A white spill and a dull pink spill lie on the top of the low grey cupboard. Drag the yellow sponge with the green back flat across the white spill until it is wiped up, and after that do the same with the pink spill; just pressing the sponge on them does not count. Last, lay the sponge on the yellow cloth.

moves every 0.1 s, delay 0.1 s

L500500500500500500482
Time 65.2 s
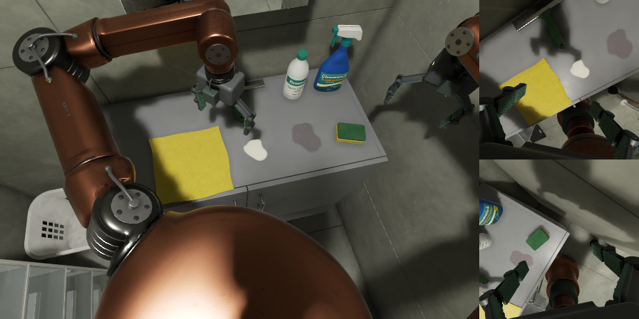C565 R617646354500600500585500447138e629591266 L490654354500600500585500447138e404602354

R500500497 L507501501500499500500
R500500492 L517504502500498500500
R500499484 L534508504501496499500
R500499476 L549512506501495499500
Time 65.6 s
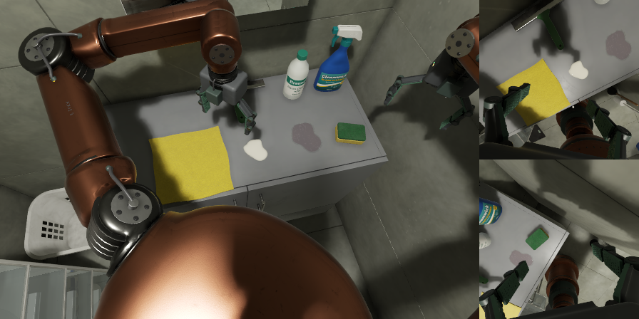C565 R617646352500600500585500447138e631591264 L494655355500600500586500448120e409604357

R500499468 L561515507502494499500
R499500462 L567516508502493499500
R499500459 L569517509502493499500
R499500458 L569517509502492499500
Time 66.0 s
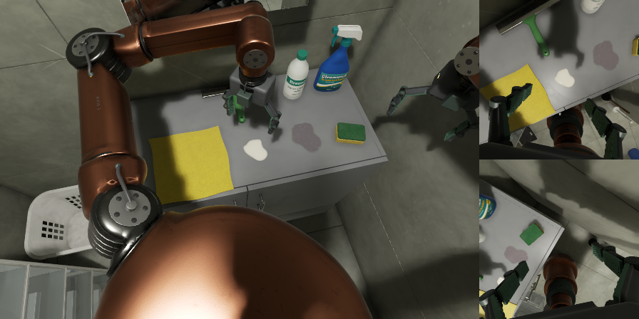C565 R617645343500600500585500447138e635591258 L511659357501600501589500454120e423609364

R499500457 L569517510503492499500
R499500456 L569517509503492499500
R499500456e514495462 L569517509503493498500
R500501458e512493462 L571519510503493498500
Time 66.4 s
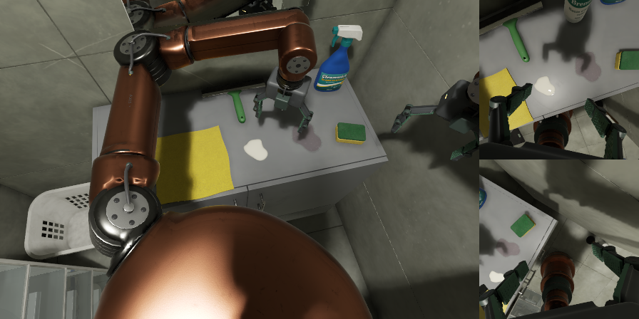C565 R617645328500600501585500447138e642591243 L536665361501600503593501462120e451615369

R500501458 L570518510503493498500
R498499456 L569516509503493498500
R499499456 L569516509503492498500
R499500457 L569517510503492498500
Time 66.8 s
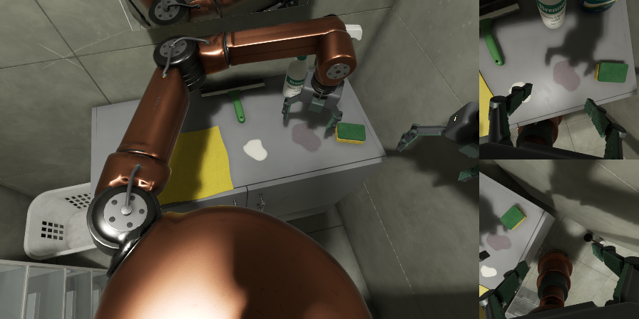C565 R616645314500600501585500447138e645588230 L558671364501600506595501470120e471616366

R499500457 L569518510503492498500
R499499457 L569517510503493498500
R498499459 L568517510503493498500
R499500464 L568517510503493498500
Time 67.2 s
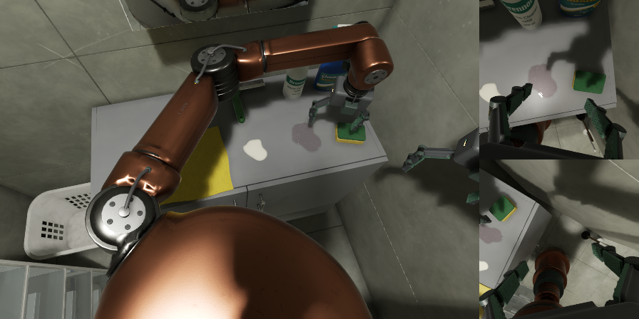C565 R616645301500600500585500447138e647587217 L580676367501600508598501478120e492617360

R499500471 L560515509503493499500
R499500478 L548512507502495499500
R499499485 L531508505502496499500
L516504503
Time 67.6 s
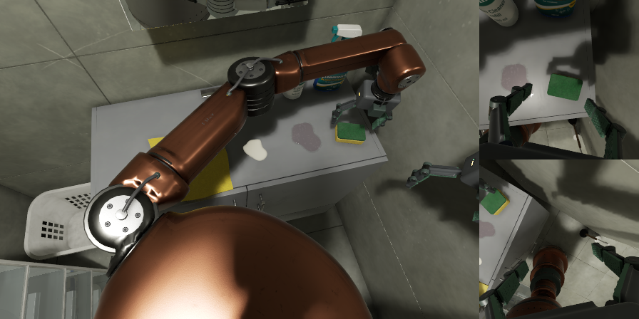C565 R616645293500600500585500447138e647586209 L596681369500600509599501484120e510616349

hold
hold
hold
hold
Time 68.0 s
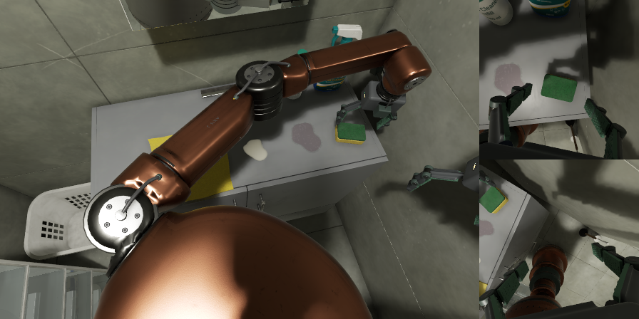C565 R616645292500600500585500447138e647586208 L598681369501599510599501485120e512616348

L500508501
L500517501
L500528502
L500533502500499499500
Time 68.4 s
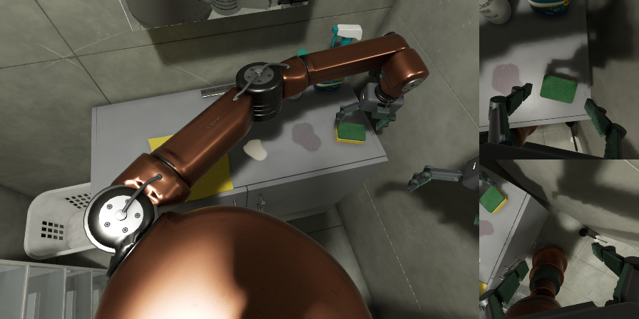C565 R616645292500600500585500447138e647586208 L598685370501599510599501485120e512618347

L499533502
L499528501
L500518500500499500500
hold
